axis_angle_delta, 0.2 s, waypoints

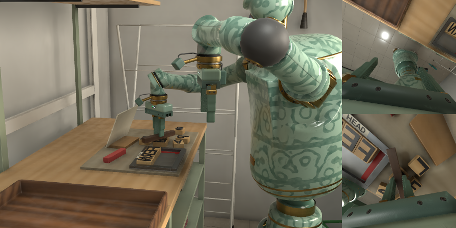R 454 -293 66, 0 -1 -100, 65 -76 1, 19. L 333 185 254, 0 0 -100, 0 -100 0, 110. Camera 485 1246 494, -5 -97 -22, -100 5 0

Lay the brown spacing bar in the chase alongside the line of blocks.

right position: -0.7 8.8 0.2; rotation: 0.01 0.00 1.00 17.7; gripper: 1.2
left position: 0.0 0.0 0.0
